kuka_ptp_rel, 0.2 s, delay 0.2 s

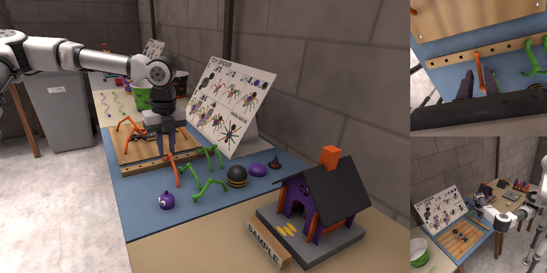R joints -71 105 90 121 77 83 -121, 647 70 72, 0 0 -100, 95 -30 -1, 22. Torso joints 542. Base. Camera 315 -437 414, 62 64 -45, 72 -69 1

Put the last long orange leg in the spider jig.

PTP_REL {A1 0.25, A2 -0.66, A3 1.32, A4 0.09, A5 1.25, A6 -0.79, A7 -0.27}
